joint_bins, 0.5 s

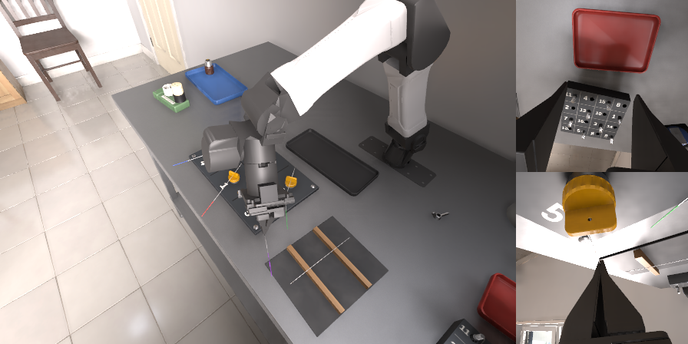R joints -15 29 89 51 53 -77, 487 -348 38, 29 54 -79, -90 44 -4, 0. L joints 46 15 83 79 89 43, 259 49 139, 2 -4 -100, 4 100 -4, 75. Camera 646 -159 496, -40 -52 -75, -78 62 -1

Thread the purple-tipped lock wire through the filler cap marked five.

127 125 132 128 128 126 0 128 128 128 128 128 128 255
